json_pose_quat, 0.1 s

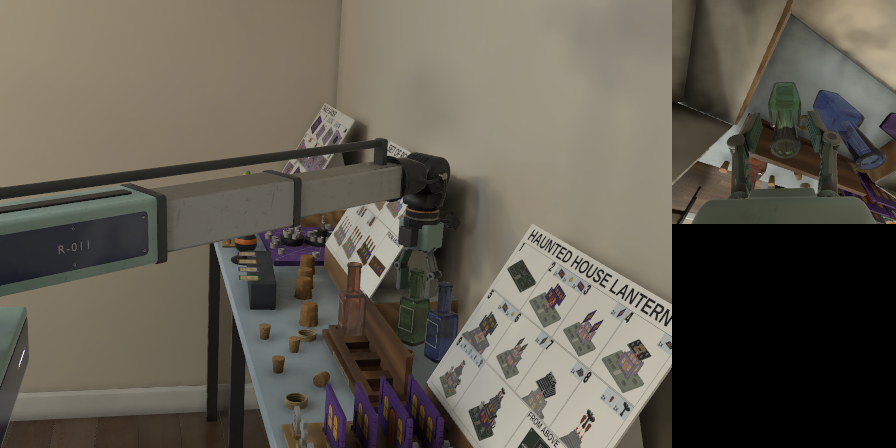R 831 496 914, 0 0 -100, 53 -85 0, 58. Base. Camera 315 -989 1429, 22 94 -25, 98 -21 5
{"arm": {"position": [0.831, 0.496, 0.914], "rotation": [0.001, -0.961, -0.277, 0.000], "gripper": 0.058}, "base": [0.000, 0.000, 0.000]}

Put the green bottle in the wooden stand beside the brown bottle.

{"arm": {"position": [0.831, 0.496, 0.887]}}
